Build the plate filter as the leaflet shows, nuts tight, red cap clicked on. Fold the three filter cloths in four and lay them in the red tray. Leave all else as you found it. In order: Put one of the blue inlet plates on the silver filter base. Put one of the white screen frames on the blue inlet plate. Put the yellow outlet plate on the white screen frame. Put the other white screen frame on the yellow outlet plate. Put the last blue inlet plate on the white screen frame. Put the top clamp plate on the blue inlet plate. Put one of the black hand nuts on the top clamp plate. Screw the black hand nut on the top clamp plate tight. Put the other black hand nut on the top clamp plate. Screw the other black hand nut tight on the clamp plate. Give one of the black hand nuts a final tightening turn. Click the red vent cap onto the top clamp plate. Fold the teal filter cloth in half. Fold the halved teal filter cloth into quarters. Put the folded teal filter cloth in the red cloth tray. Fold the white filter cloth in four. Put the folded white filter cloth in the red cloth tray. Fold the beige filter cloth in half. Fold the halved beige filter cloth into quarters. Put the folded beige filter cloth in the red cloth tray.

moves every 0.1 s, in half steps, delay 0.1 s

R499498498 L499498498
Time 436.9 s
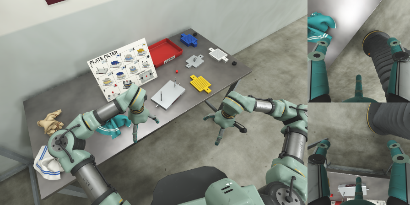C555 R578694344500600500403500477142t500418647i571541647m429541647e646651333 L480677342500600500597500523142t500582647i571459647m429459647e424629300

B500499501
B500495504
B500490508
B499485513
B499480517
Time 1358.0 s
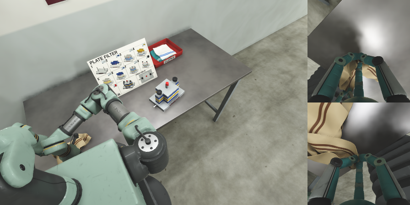C555 R394714310500600500580500440001t500492645i509504646m495505646e442642360 L351714323500600500453500588000t500505647i504496647m489494646e316637265

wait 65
R508488503 L506486500500496500500
R516476509500502500500 L508476499500490500500
R525460516500504500500 L513458499500480500500
R535448523500506500500 L515446499500474500500
R543438529500506500500 L519436499500468500500
R548432531500506500500 L523432498500464500500
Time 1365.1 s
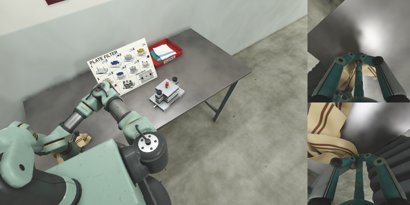C555 R398708313500600500579500438001t500492645i509504646m495505646e446638364 L352708323500600500445500583000t500505647i504496647m489494646e316635265

R548432531500508500500 L525432497498460501500
R548436531499508498500 L527434498500460500500
R547440529499510498500 L527440498500460500500
R547444529499510498500 L529444498500460500500
R545446528500510500500 L531446497500460500500
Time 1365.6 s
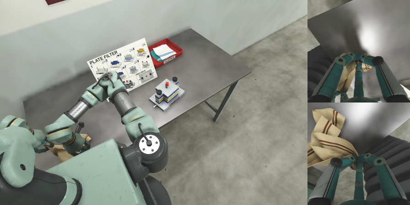C555 R407696319500600500575500434001t500492645i509504646m495505646e455629371 L357696323500600500425500566000t500505647i504496647m490494646e316631267

R545448528500510500500 L531448497498458501500
R545450528500510500500 L533450496498458501500
R544452526500510500500 L533450496500460500500
R542452527500510500500 L535452495500460500500
R542454527500510500500 L535452495500460500500
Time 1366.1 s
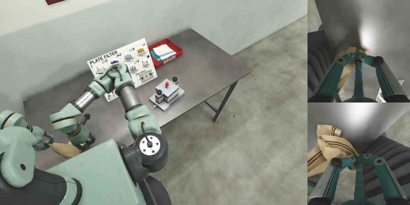C555 R414688324500600500571500430001t500492645i509504646m495505646e462624375 L362688323500600500411500545000t500505647i504496647m490494646e316628270

R544454526500510500500 L535454495500460500500
R544454526500510500500 L536454495500460500500
R544454526500508500500 L537454497500460500500
R544452526500510500500 L537454497499460498500
R543454524500510500500 L535454497499460498500
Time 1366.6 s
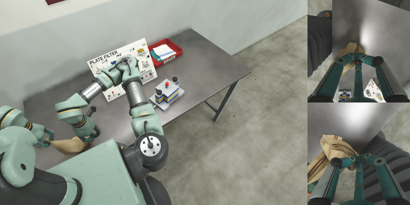C555 R423678330500600500566500425001t500492645i509504646m495505646e474617379 L369678322500600500401500517000t500505647i505496647m490493646e318626275

R543454524499510498500 L536454495500460500500
R541454523502510499500 L535454495500460500500
R543456522501510497500 L536454495500460500500
R541456523502510499500 L537454497500460500500
R543456522500510500500 L537456497498458501500
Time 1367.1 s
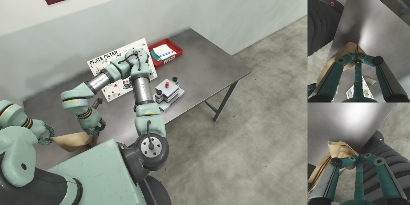C555 R431669335500600500561500421001t500492645i509504646m495505646e485611380 L375670322500600500401500490000t500505647i505496647m491493646e321623281

R543456524500510500500 L539456496498458501500
R543456524500510500500 L540456498500458500500
R546456525500510500500 L542456497500460500500
R546454525500510500500 L544454498500460500500
R549452526500510500500 L547454499500460500500
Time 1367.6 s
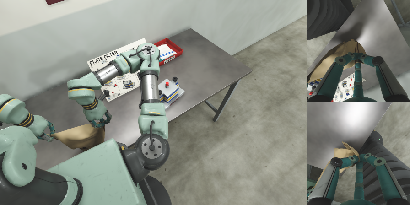C555 R439661340500600500556500417001t500492645i509504646m495505646e497606381 L383661321500600500407500462000t500505647i505496647m491492646e325621288

R551452528499508498500 L550452502500460500500
R557452532500508500500 L555450505500462500500
R560450535500508500500 L561450509500462500500
R565448537500510500500 L569448512500462500500
R568448538 L575448517500462500500
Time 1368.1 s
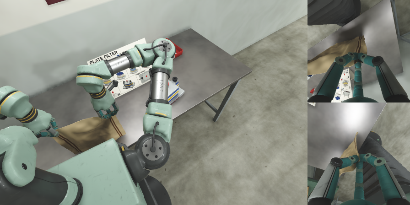C555 R449652347500600500551500414001t500492645i509504646m495505646e513601378 L393652322500600500420500439000t500505647i505496647m491492646e333616299

R565450535499508498500 L573450517500466500500
R559456531500506500500 L567456517500472500500
R548464525502506499500 L554466512500478500500
R534474517502504499500 L540474508499484498500
R521482509 L523482504501490497500
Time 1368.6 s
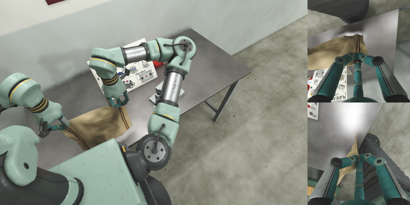C555 R461644354500600500547500412001t500492645i509504646m495505646e527597374 L406644326499600500435499424000t500505647i505497647m491492646e345611309

hold
L501496497502498499500
hold
L500498496
hold
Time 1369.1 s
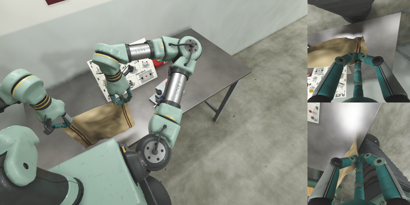C555 R463643355500600500546500411001t500492645i509504646m495505646e529597373 L408643327500600500437500422000t500505647i505497647m491492646e346611310

hold
R499498496
R496498495 L496498495
hold
hold
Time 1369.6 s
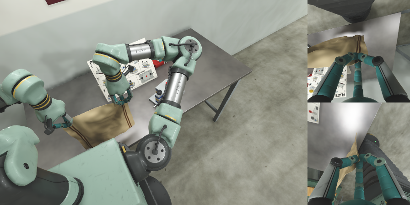C555 R463643355500600500546500411001t500492645i509504646m495505646e528597373 L408642327500600500437500422000t500505647i505497647m491492646e346611310

hold
hold
hold
hold
R499496496
